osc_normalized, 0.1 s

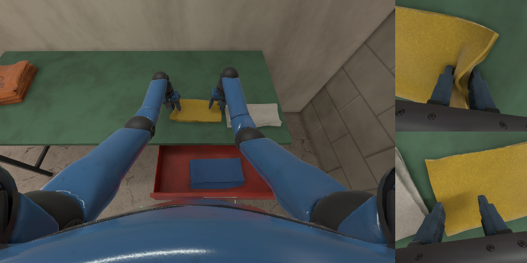R 660 -102 879, 1 17 -99, 5 98 17, 54. L 680 125 839, -1 -22 -98, 6 97 -22, 28. Base. Head 0 60. Camera 96 0 1586, 50 0 -87, 0 -100 0

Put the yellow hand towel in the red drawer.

[0.000, 0.000, 0.000, 0.000, 0.000, 0.000, -0.15, -0.001, -0.008, 0.001, -0.006, -0.002, 0.000, 0.48, 0.000, 0.000, 0.000, 0.000, 0.000]
